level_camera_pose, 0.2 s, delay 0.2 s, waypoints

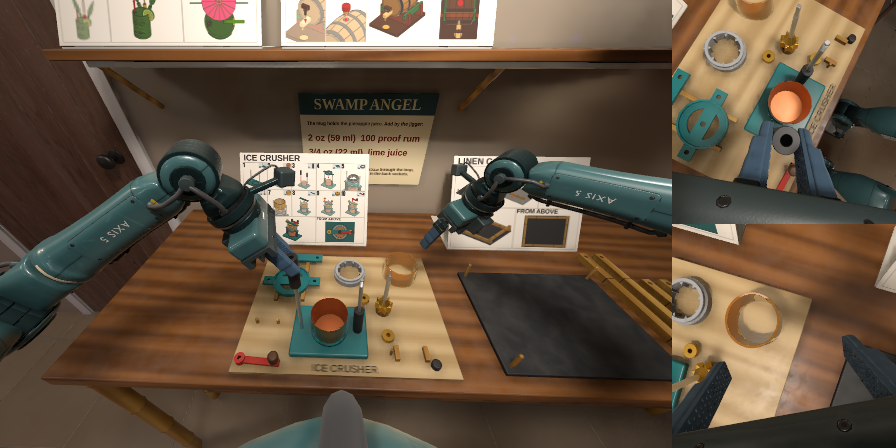R 256 367 437, -18 94 30, 88 1 47, 105. L -79 308 292, 45 88 11, 24 0 -97, 21. Base. Camera 552, 0 61 80, 100 0 0
R564592359482594530588501547105 L480577323545588511524500403021 B500500500

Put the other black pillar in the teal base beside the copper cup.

L480579323545588511524500403001
